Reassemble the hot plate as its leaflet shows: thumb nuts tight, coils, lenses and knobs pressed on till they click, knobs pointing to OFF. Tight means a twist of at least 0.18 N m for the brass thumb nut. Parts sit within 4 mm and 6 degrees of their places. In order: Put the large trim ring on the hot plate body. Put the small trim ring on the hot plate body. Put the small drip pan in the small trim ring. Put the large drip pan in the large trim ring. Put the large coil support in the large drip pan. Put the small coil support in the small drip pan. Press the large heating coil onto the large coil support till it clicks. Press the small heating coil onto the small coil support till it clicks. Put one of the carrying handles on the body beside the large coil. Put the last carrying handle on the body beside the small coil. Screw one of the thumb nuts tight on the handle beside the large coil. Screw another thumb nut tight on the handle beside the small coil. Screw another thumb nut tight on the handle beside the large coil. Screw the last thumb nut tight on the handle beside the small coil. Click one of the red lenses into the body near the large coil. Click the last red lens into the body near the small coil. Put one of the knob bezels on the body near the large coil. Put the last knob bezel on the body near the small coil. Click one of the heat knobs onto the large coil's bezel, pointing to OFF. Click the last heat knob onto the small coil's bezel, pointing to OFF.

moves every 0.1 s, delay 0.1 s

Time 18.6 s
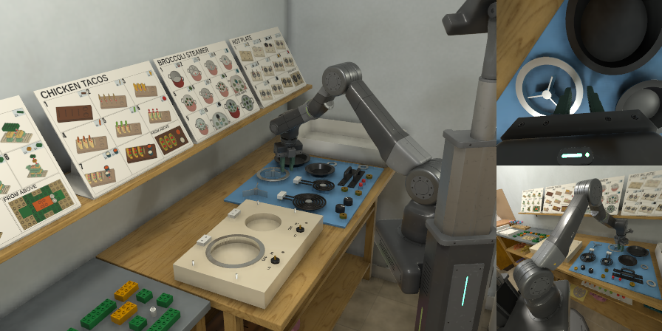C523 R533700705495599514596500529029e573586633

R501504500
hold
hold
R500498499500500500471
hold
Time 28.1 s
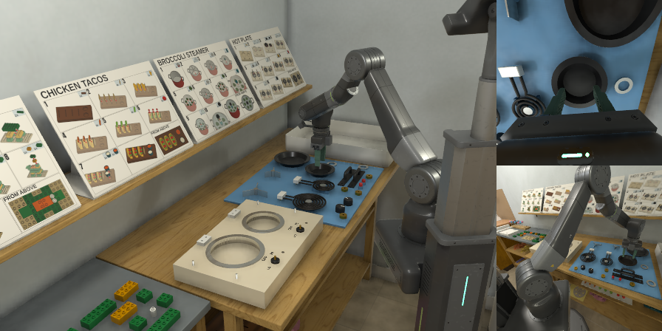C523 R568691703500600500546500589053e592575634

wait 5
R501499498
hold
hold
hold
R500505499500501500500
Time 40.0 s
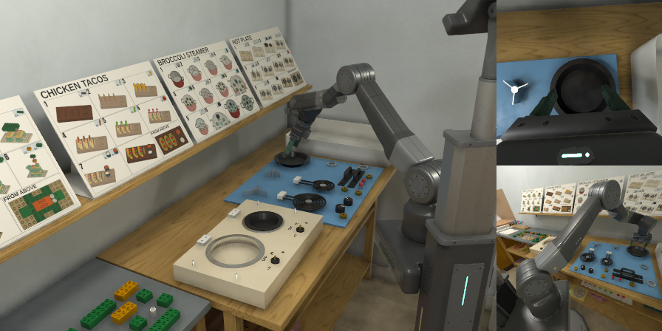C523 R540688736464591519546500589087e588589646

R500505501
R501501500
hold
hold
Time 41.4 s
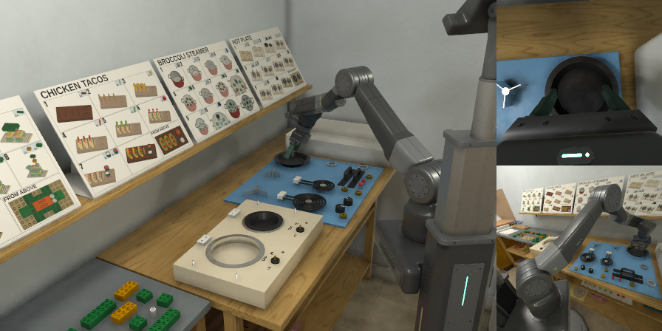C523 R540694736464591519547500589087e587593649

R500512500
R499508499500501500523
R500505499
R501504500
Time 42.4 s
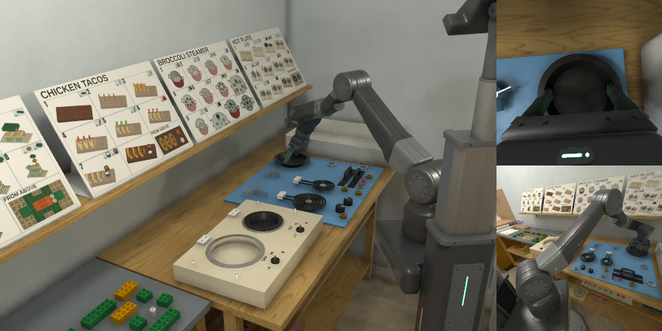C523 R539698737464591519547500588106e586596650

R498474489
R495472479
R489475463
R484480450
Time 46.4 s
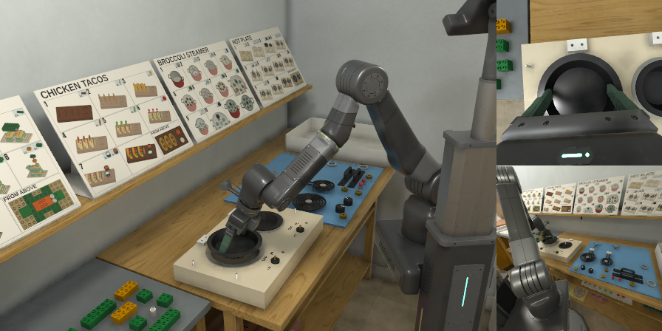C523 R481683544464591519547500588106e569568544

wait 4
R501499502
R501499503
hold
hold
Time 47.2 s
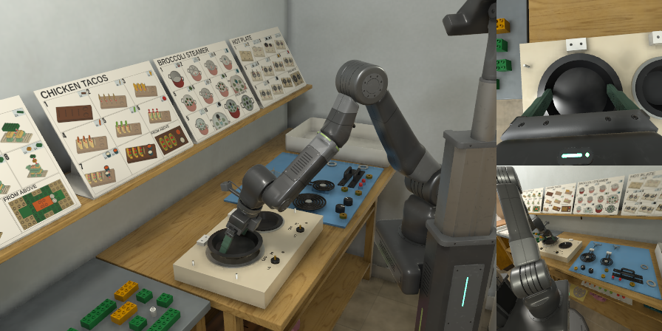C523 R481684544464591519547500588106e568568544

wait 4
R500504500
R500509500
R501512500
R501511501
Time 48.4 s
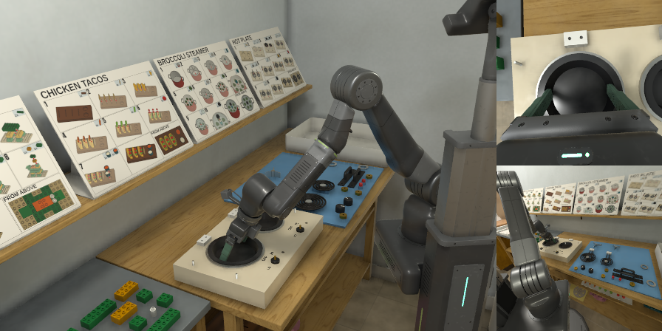C523 R481690544464591519547500588106e565571543

hold
R501499501500500500490
R501499501500500500490
R501499501500500500490
hold
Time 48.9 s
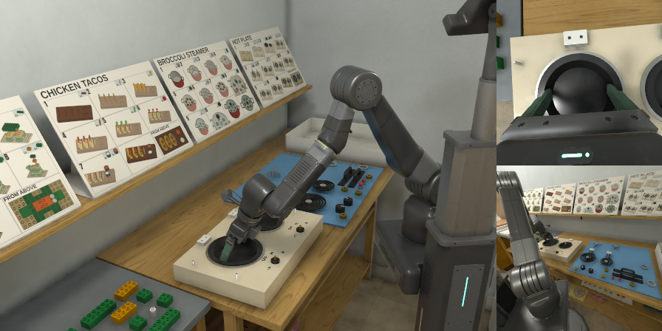C523 R481690544464591519547500588098e565571543

R501499501500500500493
hold
hold
hold
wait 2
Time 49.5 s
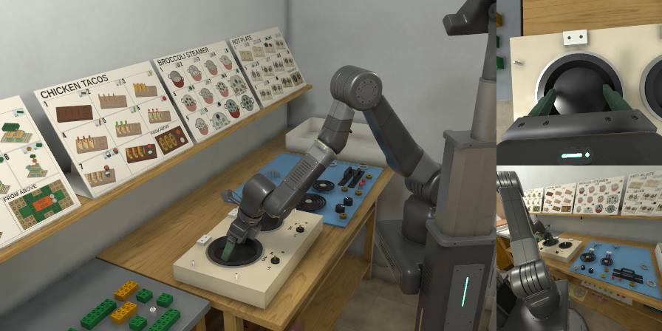C523 R481690544464591519547500588089e565571543

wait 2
R501491502
R502482505500500500494
R505482519499501499500
R509488536498502497485
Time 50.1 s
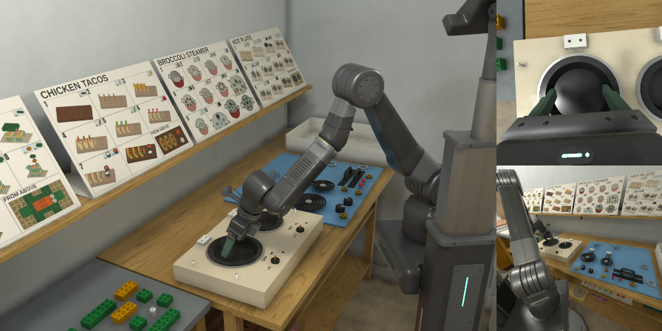C523 R481686545464591519547500588089e568568546

R512493550497503495500
R514495557496503495492
R515496560496503495500
R516496561496503494491
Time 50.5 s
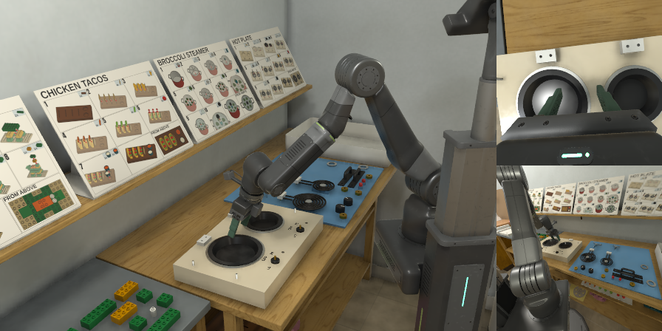C523 R485683564470594516550501587066e569565555

R516496561497503494500
R515496561497503495492
R515496560497503495500
R515496560497503494492
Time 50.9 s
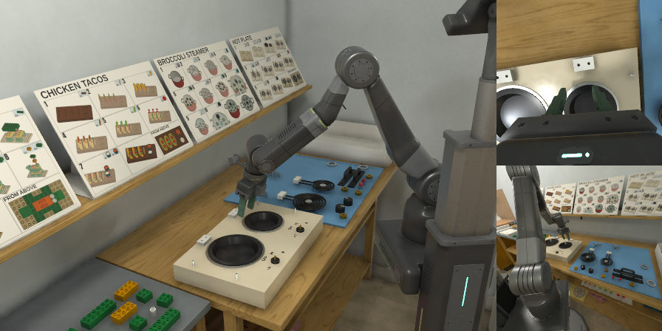C523 R491681593479597512554501584049e570563572

R515496560496503494500
R515496560496503494491
R515496560497503494500
R515497559497503495491
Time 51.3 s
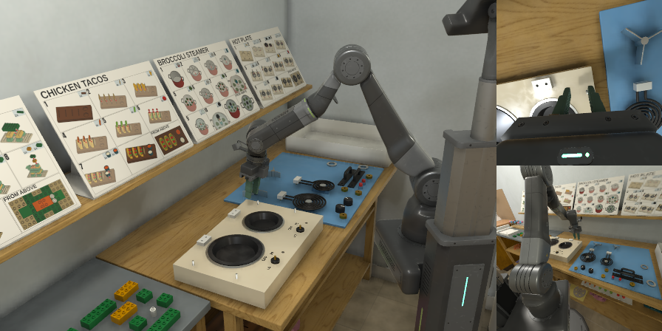C523 R496680616487599507557501582032e570564582

R515499555497503495500
R514501551497503494494
R511504543497503495500
R509508536498503496500
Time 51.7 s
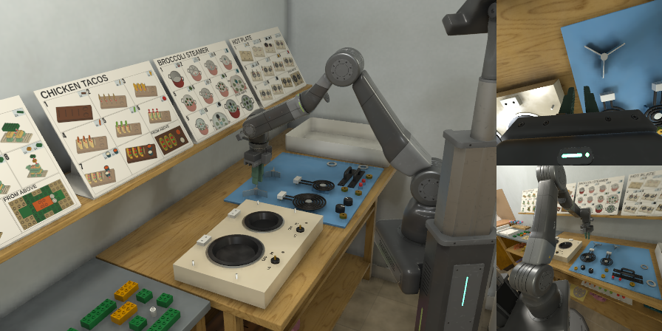C523 R502680643497600502561501579017e567571599

R508510526499502497500
R506511518
R504513512
R502514508
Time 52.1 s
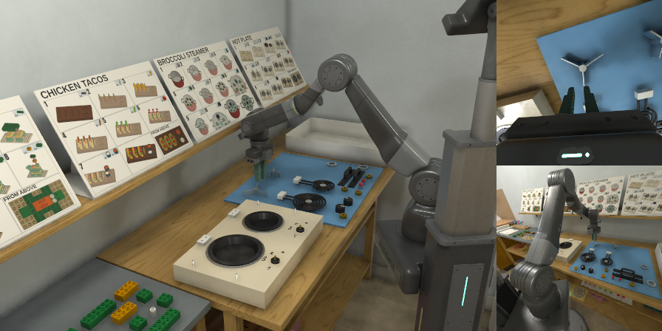C523 R504684653500600500563500578017e564574604

R501513504
R501510501
R501506499
hold
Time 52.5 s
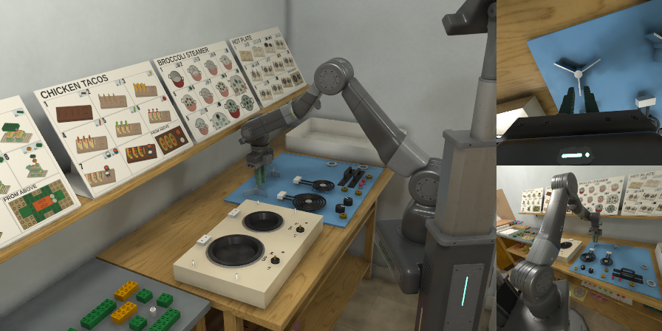C523 R505690655500600500563500578017e562578606

R501499499
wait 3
R501499499
R501499498
hold
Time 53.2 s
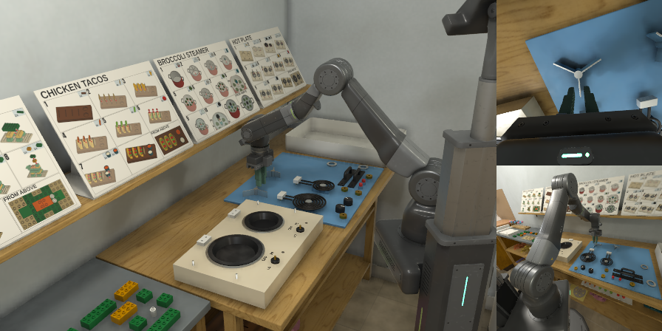C523 R505690655500600500563500578017e562578606

hold
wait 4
R501507500
R501514500500499501500
R501518500
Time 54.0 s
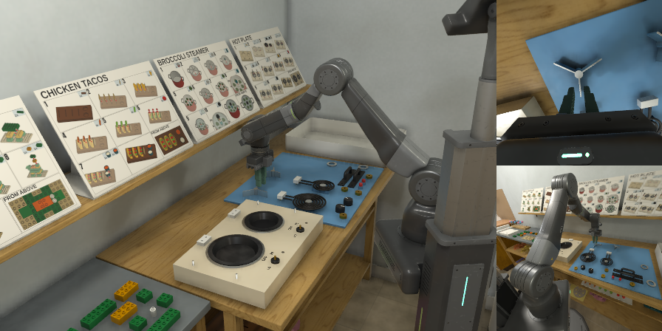C523 R505693655500600500563500578017e561579607

R501516500
R501514500
R501510500
hold
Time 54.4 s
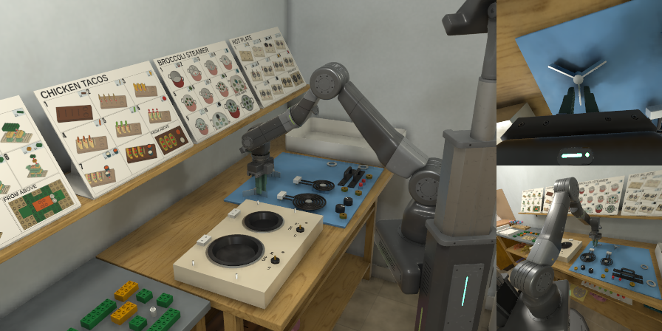C523 R505699655500600500562500578017e559581608

R501501499
R500499499500500500483
hold
hold
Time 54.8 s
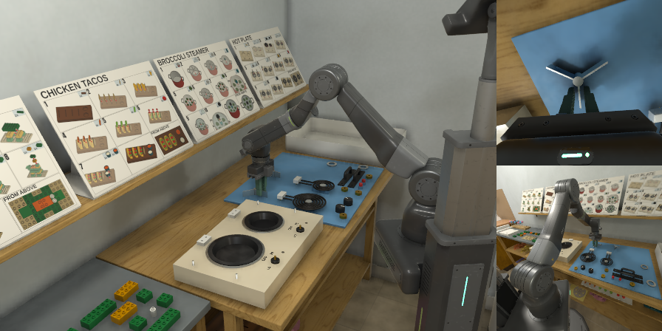C523 R505700655500600500562500578017e559582608

hold
hold
hold
hold
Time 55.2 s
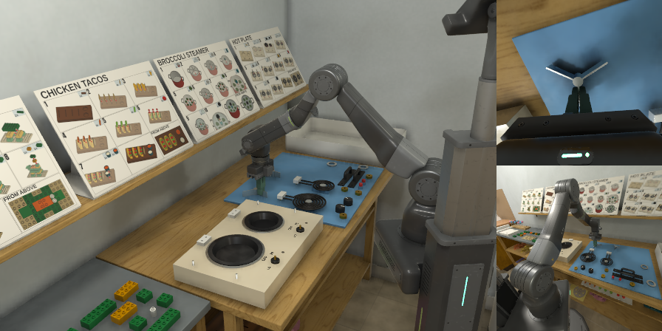C523 R505700655500600500562500578002e559582608

hold
R501490500
R501480499
R501471497
R500467492
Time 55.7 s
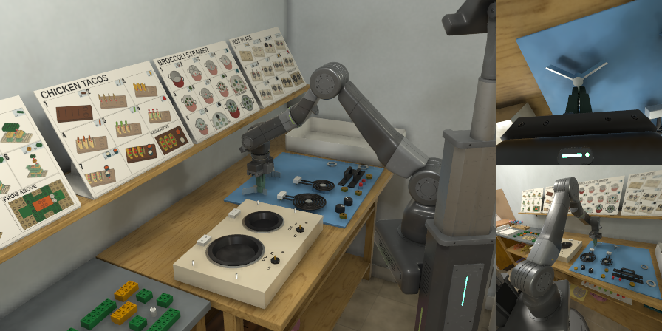C523 R505697655500600500562500578002e560580608

R498466482
R496469470500501500500
R493475457500503500500
R491481447500505500500
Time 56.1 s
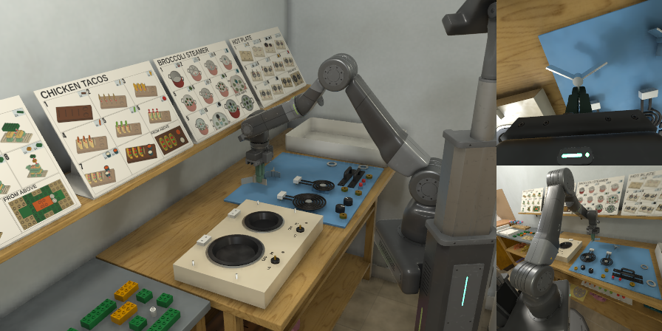C523 R504683648499600500563500578002e565573601

R490487441500506500500
R490492439499506500500
R490497438499506500500
R490499438500506500500
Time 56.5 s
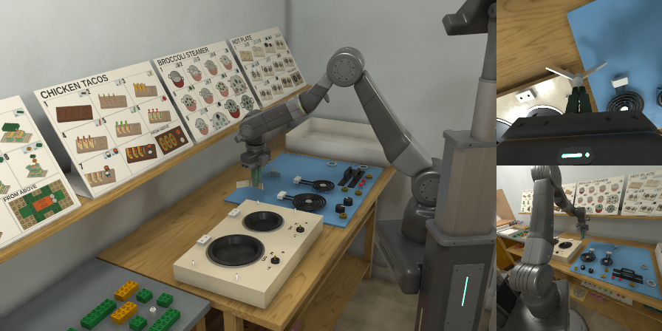C523 R500677624500600500569500573002e568566587

R490500437500505500500
R490500437499505500500
R489499438499505501500
R489499438499505501500
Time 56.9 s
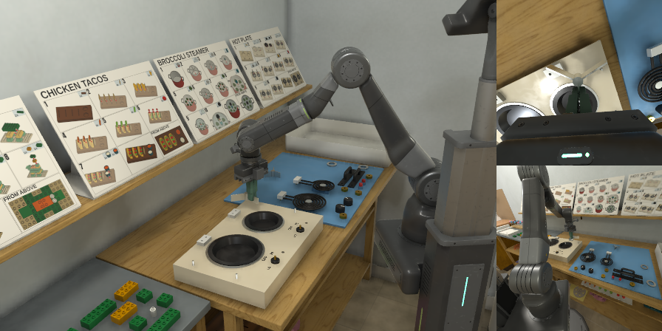C523 R495678593500600500575500566002e568565571

R490500438500505500500
R490501439500505500500
R490500442499505500500
R492500447499504500500
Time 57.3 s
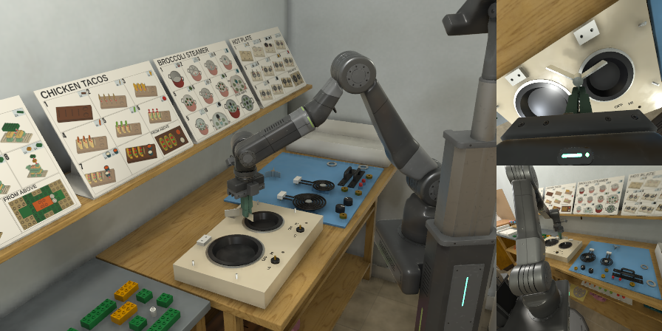C523 R491678569500600501580500561002e567566562

R493500453499504501500
R494501459500504501500
R494503465500503500500
R495506471499503500500
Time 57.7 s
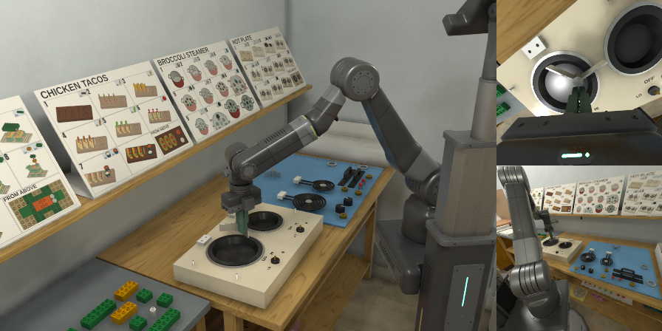C523 R488678548499600501583500555002e566568552

R496507479
R498509486
R500510493
R501509498
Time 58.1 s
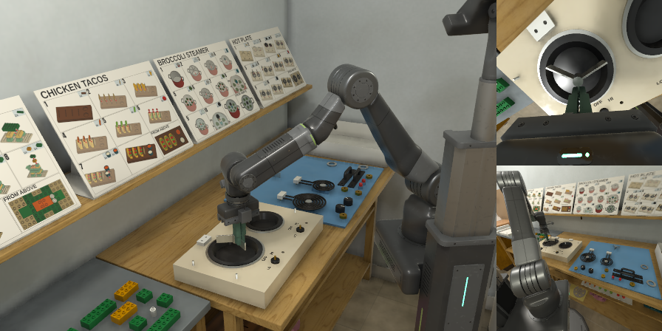C523 R486682538500600500585500553002e563571547

R501505501
hold
hold
hold
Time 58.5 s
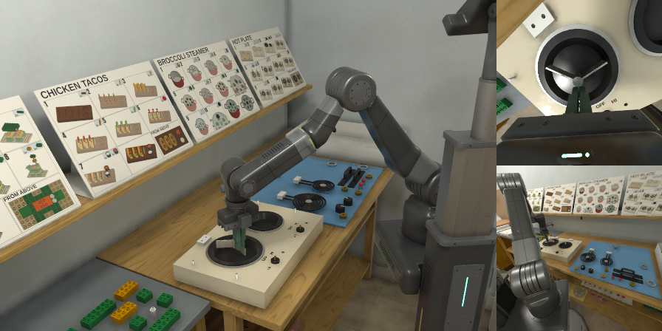C523 R486684537500600500585501553002e562572546

hold
hold
R501500502
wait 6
R500503501
R499508501
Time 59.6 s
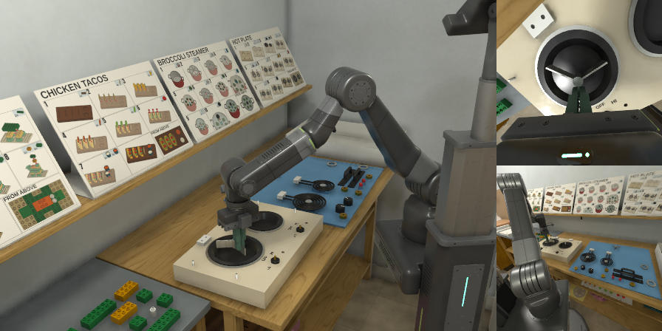C523 R486685538500600500585501553002e562573546

R500512501
R501511501
R501509501
R501506501
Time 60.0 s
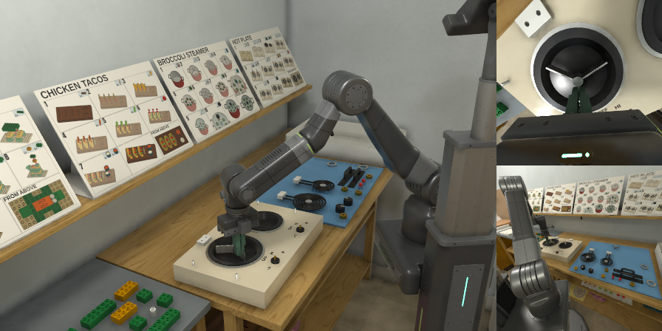C523 R486690538500600500585500553002e560574545

R501503501
hold
hold
R501499501500500500514
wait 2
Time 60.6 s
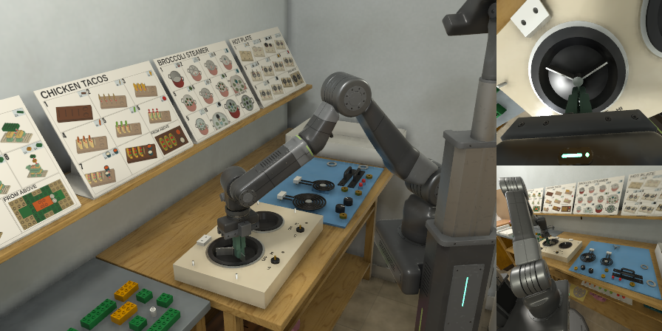C523 R486691538500600500585500553002e559575545

hold
hold
hold
R501490501
R502481504
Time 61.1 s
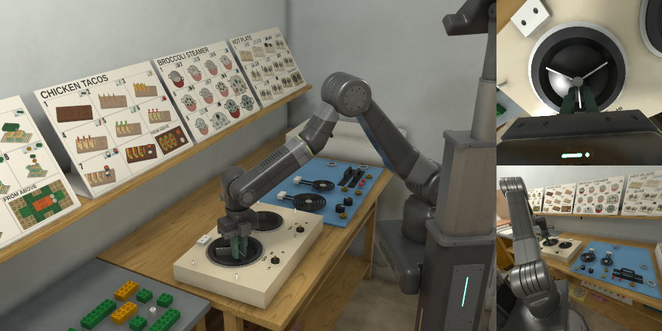C523 R486691538500600500585500553016e560575545

R506480519500499501500
R510485536501497501500
R514491551501497501500
R516495560501497501500
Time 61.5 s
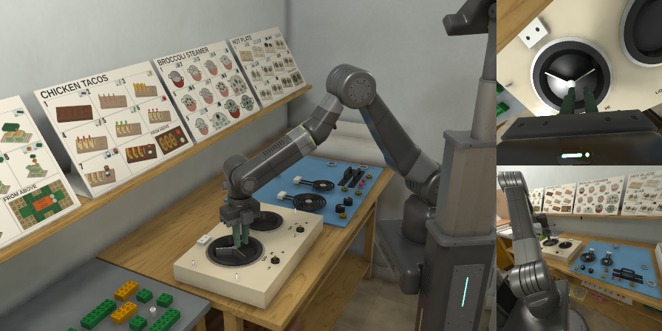C523 R488684545499600500584501555016e563570550

R517497564502496501500
R517497565502496501500
R518497564502496501500
R518497564502496501500
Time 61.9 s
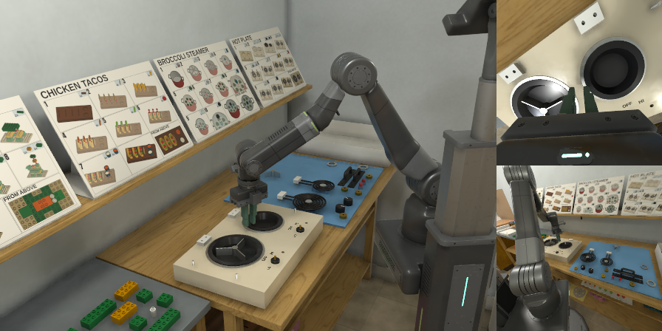C523 R494682572497600502580501559016e567565562

R518496564502497501500
R517497564502497501500
R518497564502496501500
R517497564502496501500
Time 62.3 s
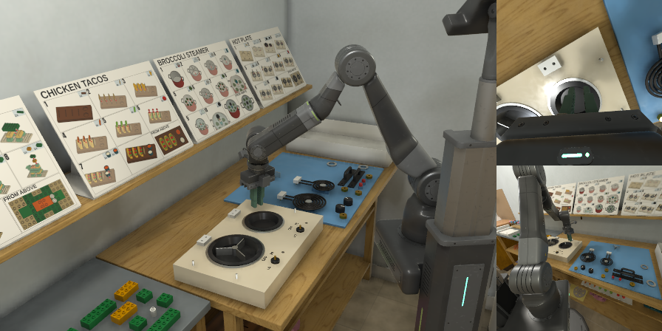C523 R501681603495600504577501564016e571562578

R517497563502496501500
R517497563502496501500
R517496563502497501500
R518497563502497501500
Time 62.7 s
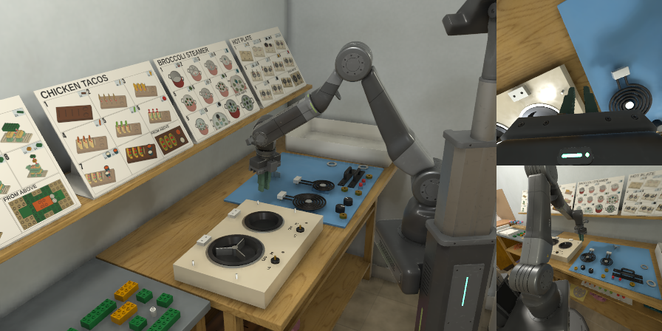C523 R508680631493600506573501569016e573563591

R517497563502496501500
R518497563502496501500
R518497563502497501500
R517497562502497501500
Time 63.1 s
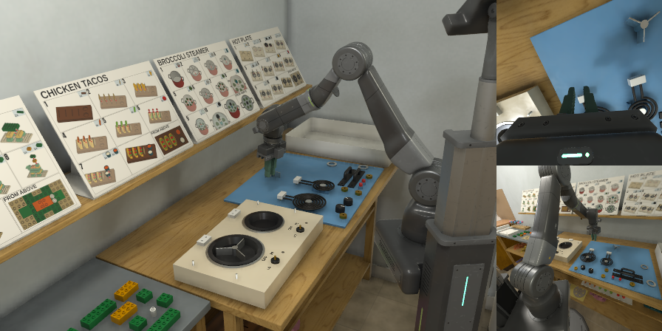C523 R514679655491599507569501572016e575565601

R516499559502496501500
R515501554502496501500
R513505546502497501500
R511508538502497501500
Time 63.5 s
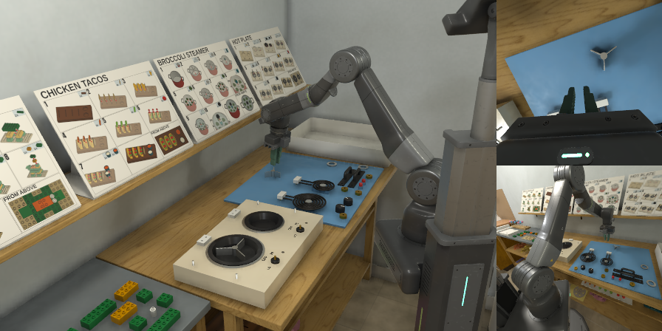C523 R520679681489599508565501576016e576571615

R508510529
R506511520
R504513513
R502514508
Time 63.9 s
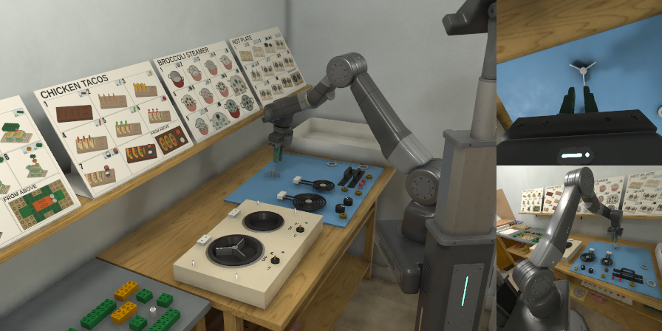C523 R523684695488599509563500578016e575578625

R501513504
R501511501
R501506500
hold
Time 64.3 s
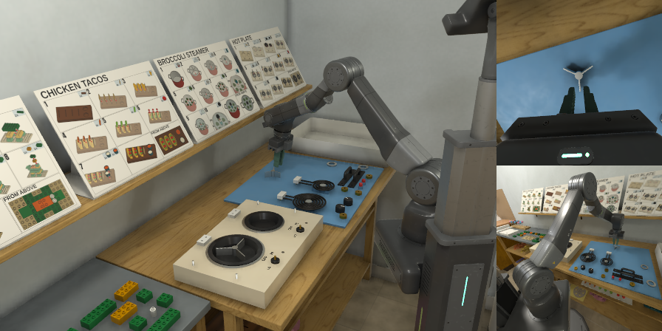C523 R523690697488599509563500578016e573581626

hold
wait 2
R501498498
R501498497
hold
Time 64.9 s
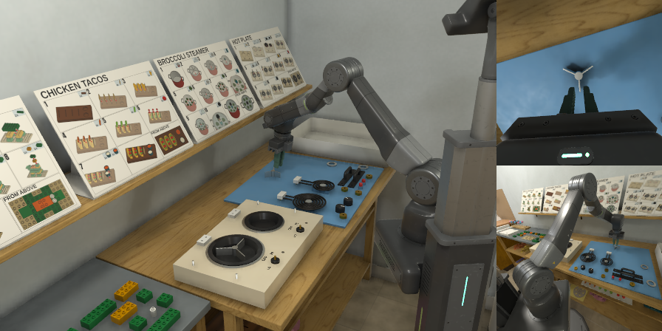C523 R523690697488599510563500578016e573581627

hold
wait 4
R501507500
R501514501
R501518501500499500500
